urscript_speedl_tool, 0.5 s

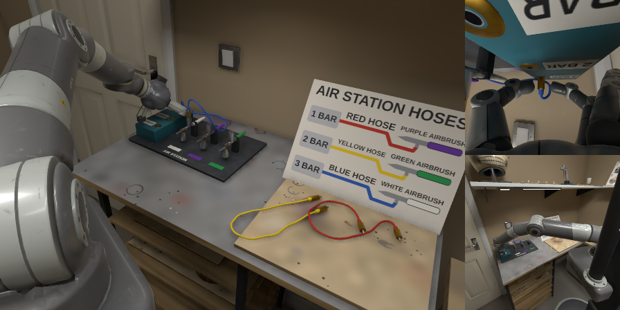R -167 525 1100, 56 62 55, -68 -3 73, 27, tips 0 -26 158, 30 120 161, 0 24 161, -30 118 162. Camera 1498, 2 55 84, 100 -3 0

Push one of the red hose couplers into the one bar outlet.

speedl(in_tool([-0.024, 0.022, -0.108, -0.08, 0.09, -0.02]), a=5)
rq_move(209)
set_thumb([0.000, 0.000, 0.000])
set_index([0.000, -0.005, 0.004])
set_middle([0.000, 0.000, 0.000])
set_ring([0.000, 0.002, -0.003])
